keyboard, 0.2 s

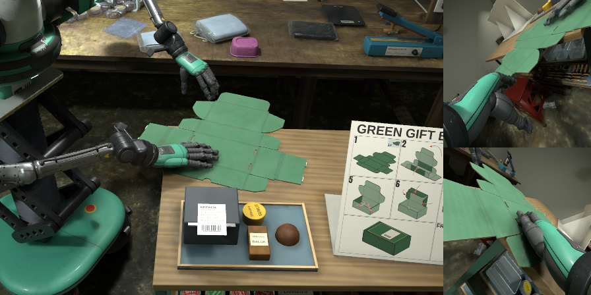R -60 861 920, 27 95 13, 85 -30 43, 30, tips 56 104 74, 27 144 95, 4 155 101, -18 145 97, -40 120 89. L -33 834 1280, 21 97 -15, -77 25 58, 96, tips 15 12 123, 21 -106 124, 4 -106 126, -13 -107 122, -28 -104 102. Base. Camera 1639, 4 64 77, 100 -6 0

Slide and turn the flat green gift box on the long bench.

R> a2 w7 x1 index 0 0 1 middle 1 0 0 little 0 1 -1 L> d15 w5 e1
